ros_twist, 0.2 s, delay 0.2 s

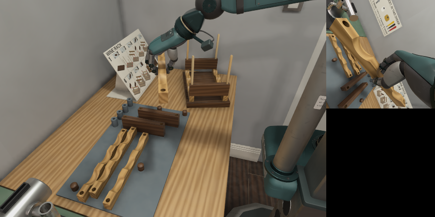R 48 561 1111, 24 16 -96, -34 94 7, 18, tips 14 27 124, 21 60 125, 4 61 126. Base. Camera -509 362 1403, 75 27 -60, 31 -95 -3

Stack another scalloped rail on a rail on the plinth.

twist: {linear: {x: 0.000, y: 0.000, z: 0.000}, angular: {x: 0.00, y: 0.00, z: 0.00}}
gripper: {position: 0.004}
thumb: {thumb_x: 0.000, thumb_y: 0.000, thumb_z: 0.000}
index: {index_x: 0.000, index_y: 0.000, index_z: 0.000}
middle: {middle_x: 0.000, middle_y: 0.000, middle_z: 0.000}
cmd_vel: {linear: {x: 0.304, y: 0.000}, angular: {z: 0.00}}
